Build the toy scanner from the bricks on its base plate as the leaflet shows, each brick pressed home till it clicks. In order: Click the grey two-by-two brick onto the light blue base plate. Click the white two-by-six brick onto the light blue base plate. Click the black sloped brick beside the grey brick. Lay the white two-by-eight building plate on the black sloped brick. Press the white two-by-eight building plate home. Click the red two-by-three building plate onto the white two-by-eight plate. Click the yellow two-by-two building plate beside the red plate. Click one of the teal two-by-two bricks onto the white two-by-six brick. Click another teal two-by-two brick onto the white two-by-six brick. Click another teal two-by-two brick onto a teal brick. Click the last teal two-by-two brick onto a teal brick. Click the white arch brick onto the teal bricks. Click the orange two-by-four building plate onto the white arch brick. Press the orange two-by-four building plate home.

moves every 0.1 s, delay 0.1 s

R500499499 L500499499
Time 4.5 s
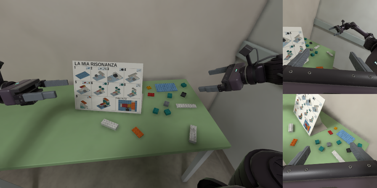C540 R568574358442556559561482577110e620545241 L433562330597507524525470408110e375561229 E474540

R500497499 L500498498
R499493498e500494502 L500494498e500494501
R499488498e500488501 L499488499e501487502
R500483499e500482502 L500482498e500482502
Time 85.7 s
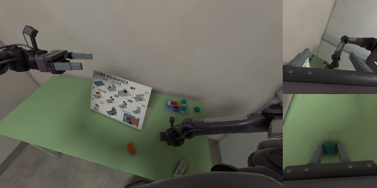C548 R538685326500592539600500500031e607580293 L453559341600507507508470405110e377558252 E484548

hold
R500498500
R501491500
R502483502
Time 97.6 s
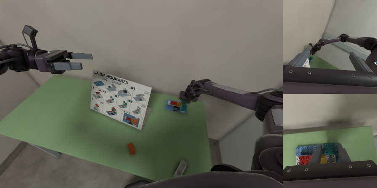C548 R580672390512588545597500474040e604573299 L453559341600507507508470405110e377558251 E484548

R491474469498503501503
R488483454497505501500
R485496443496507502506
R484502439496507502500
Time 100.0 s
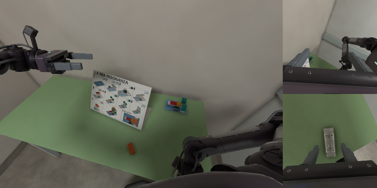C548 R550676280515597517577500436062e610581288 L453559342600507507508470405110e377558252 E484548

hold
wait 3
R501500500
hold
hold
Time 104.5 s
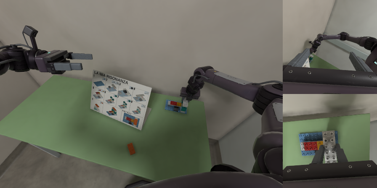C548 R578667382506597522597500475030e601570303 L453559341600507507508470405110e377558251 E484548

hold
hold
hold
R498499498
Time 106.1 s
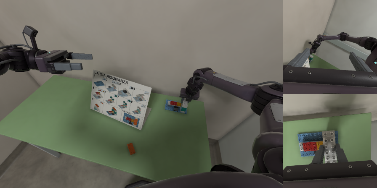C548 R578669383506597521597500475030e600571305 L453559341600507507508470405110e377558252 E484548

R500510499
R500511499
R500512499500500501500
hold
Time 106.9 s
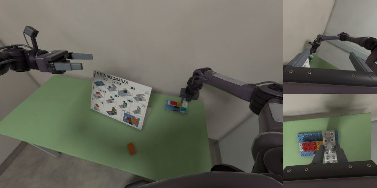C548 R578669383506597522597499475030e600572305 L453559342600507507508470405110e377558252 E484548

hold
hold
R500501498
R500497498
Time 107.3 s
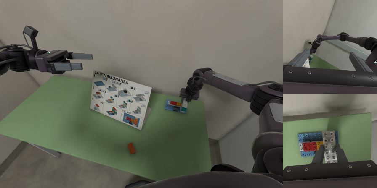C548 R578669383506597522597500475030e600571305 L453559342600507507508470405110e377558252 E484548

hold
hold
hold
R500500498
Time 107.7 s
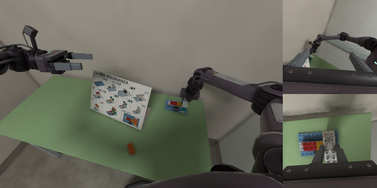C548 R578668382505598521597500475030e600571304 L453559341600507507508470405110e377558251 E484548

R500501499
R500502499
R500504499
R500506499
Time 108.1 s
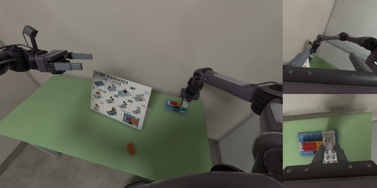C548 R578669383505597522597500475030e600572304 L453559341600507507508470405110e377558252 E484548

R500508499
R500509499
R500508499
R500507499
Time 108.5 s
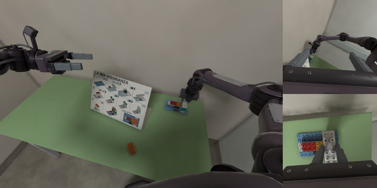C548 R578670384506597522597500475030e600572305 L453559342600507507508471405110e377559253 E484548

R500504499
R500501498
hold
hold
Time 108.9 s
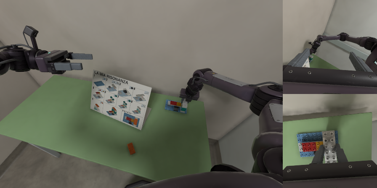C548 R578670383506597522597500475030e600572304 L453559342600507507508470405110e377558252 E484548

hold
hold
R500501498500500500510
hold
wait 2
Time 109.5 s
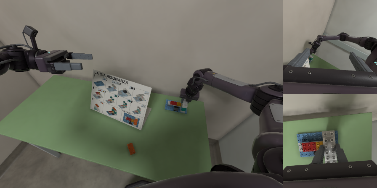C548 R578670383506597522597500475030e600572304 L453559341600507507508470405110e377558252 E484548

hold
hold
R499497499
R499489499
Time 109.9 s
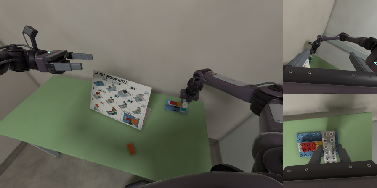C548 R578671382506597522597500475040e600572304 L453559341600507507508470405110e377558251 E484548

R497480497
R487476486500498500500
R473477475501495500504e512489492
R462488466502492500500e510494492
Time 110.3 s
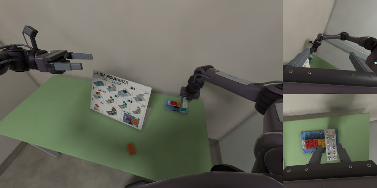C548 R573662379505597522597500477040e604568301 L453559341600507507508470405110e377559251 E484548

R455500459503491500506e506500494
R451506457503490500500
R451506457502490500509
R451506457502490501500
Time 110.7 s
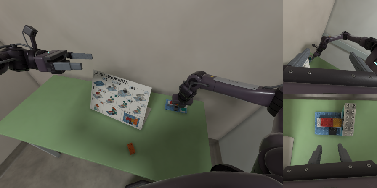C548 R554662362502596527600501491049e606568299 L453559341600507507508470405110e377558252 E484548

R452506457502490501500
R452506457502490500500
R452506457503491500505
R452506457503491500500
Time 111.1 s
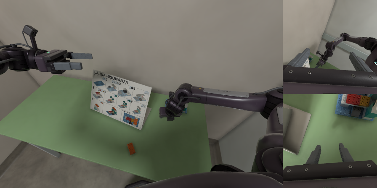C548 R532665343497595530600501506054e601574302 L453559341600507507508470405110e377558252 E484548

R452505458503490500500e472517516
R452506457502490501500e467518516
R452506457502490501505
R452506457503490500500
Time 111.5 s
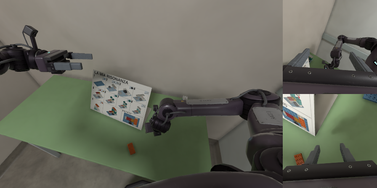C548 R511668324492594533598501521059e588583308 L453559341600507507508470405110e377558252 E484548

R452506458503491500500
R454510462502491500500
R459514467502492500500
R474517483502495500500
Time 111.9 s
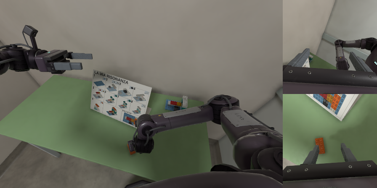C548 R490672307487593535594500535059e567594310 L453559341600507507508470405110e377558252 E484548

R489517498501498501503
R498511503
hold
hold
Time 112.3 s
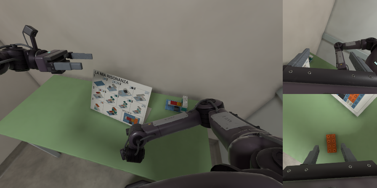C548 R485678306485592536593500537063e565595310 L453559341600507507508470405110e377558252 E484548

hold
hold
hold
hold
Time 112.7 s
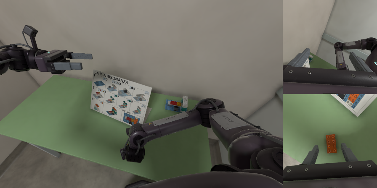C548 R485678306485592536593500537062e565595310 L453559341600507507508470405110e377558252 E484548

hold
hold
R502499499
R503499499
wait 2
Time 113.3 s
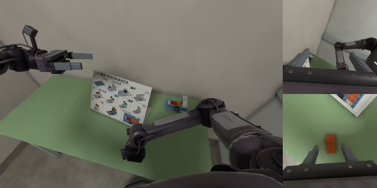C548 R485678306485592536593500537062e565595310 L453559341600507507508470405110e377558252 E484548

hold
R500504501500500500493
R500509503500500500484
R499514506
R498518507
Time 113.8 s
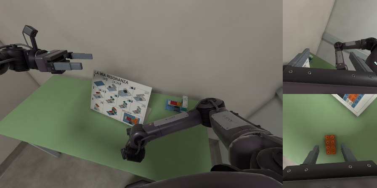C548 R485681307485592536593500537047e565594311 L453559341600507507508470405110e377558252 E484548

R499515506
R499509503
R499505501
R500502500500500500460
